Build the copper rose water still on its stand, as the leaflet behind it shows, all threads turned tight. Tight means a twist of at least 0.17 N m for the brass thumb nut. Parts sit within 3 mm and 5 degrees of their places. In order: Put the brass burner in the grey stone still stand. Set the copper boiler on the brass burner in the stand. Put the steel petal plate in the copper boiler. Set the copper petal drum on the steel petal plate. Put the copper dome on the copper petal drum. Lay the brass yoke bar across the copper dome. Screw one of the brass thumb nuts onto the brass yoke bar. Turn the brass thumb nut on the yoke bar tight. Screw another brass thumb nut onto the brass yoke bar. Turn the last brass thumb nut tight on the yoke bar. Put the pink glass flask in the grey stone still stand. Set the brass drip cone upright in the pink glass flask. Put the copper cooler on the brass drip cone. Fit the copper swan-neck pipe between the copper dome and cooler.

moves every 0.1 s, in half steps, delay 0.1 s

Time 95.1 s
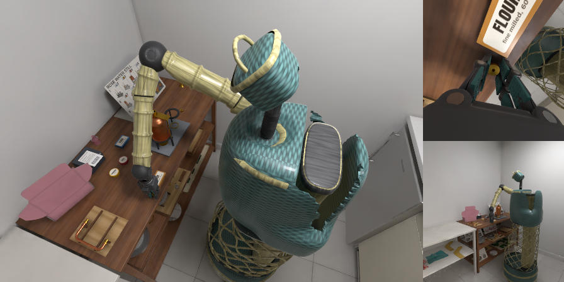C551 R420765372500600500599499487021e444616446

R508404529500490500500e550446559
R509404547500484500500e558450575
R512410561500478500500e566458589
R516422573501472498500e568468594
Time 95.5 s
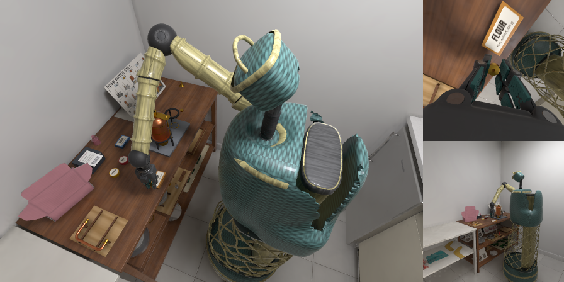C551 R422743380499600500600501497021e458602463

R517430582501468498500e573476598
R517434587501468498500e577482598
R519434587501468498500e582486595
R519434587501466498500e586490593
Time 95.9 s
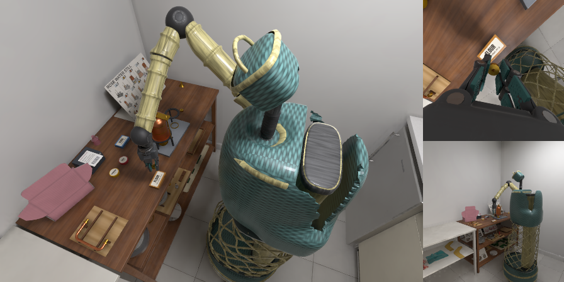C551 R425730395500600500599501517021e470598479

R519436587501466498500e590496588
R519436587501468498500e591500584
R519434587501468498500e595504579
R517434587502466501500e594506572
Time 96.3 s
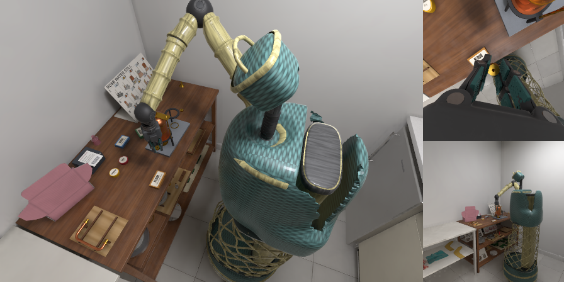C551 R430715414500600499592500540021e490597498

R517434587502466501500e595512568
R517434587501468498500e594514561
R519436587501468498500e592520556
R518436585503468499500e588522550
